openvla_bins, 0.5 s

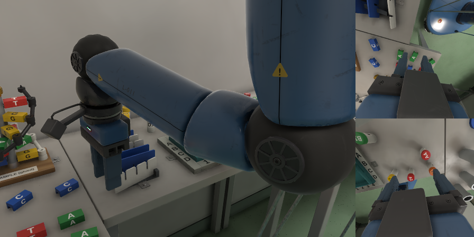R 331 -64 939, -3 91 42, 88 -18 44, 94. L -134 109 534, -3 91 42, 63 34 -70, 38. Base. Camera 452, 3 -91 -42

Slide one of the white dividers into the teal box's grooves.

128 128 128 128 128 128 255 128 128 128 128 128 128 104 193 73 140
